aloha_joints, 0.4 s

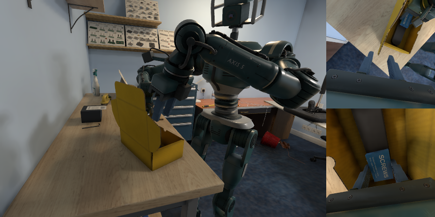R joints 70 27 -86 89 73 -83 -30, 478 -100 934, 0 1 -100, 100 2 0, 49. L joints 76 26 -55 68 85 -98 -40, 573 132 1122, -2 -38 -92, -98 -18 9, 36. Torso joints 499. Base. Camera 839 460 1267, -61 -74 -29, -78 62 5
[1.322, 0.460, -0.953, 1.189, 1.489, -1.717, -0.704, 0.33, 1.225, 0.480, -1.507, 1.546, 1.269, -1.457, -0.518, 0.45, 0.499, 0.000, 0.000, 0.000]

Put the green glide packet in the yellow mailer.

[1.321, 0.460, -0.953, 1.189, 1.489, -1.716, -0.705, 0.33, 1.210, 0.477, -1.517, 1.534, 1.256, -1.435, -0.518, 0.57, 0.499, 0.000, 0.000, 0.000]
